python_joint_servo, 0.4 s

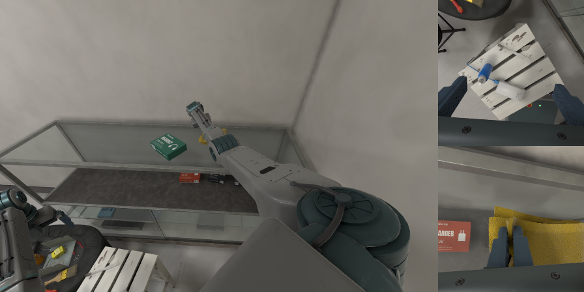R joints 65 19 27 -17 -74 19, 822 -577 1071, 19 -48 -85, -58 -76 30, 6. L joints 44 0 63 0 -107 0, 724 239 990, 0 0 -100, 0 -100 0, 110. Torso joints 894. Camera 121 -59 1617, 58 -52 -62, -67 -75 0
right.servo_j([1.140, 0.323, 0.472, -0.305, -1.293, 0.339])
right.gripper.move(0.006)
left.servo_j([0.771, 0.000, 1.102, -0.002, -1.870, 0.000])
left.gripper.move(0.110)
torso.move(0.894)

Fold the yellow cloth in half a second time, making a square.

right.servo_j([1.138, 0.318, 0.460, -0.329, -1.271, 0.367])
right.gripper.move(0.000)
left.servo_j([0.771, 0.000, 1.101, -0.001, -1.870, 0.000])
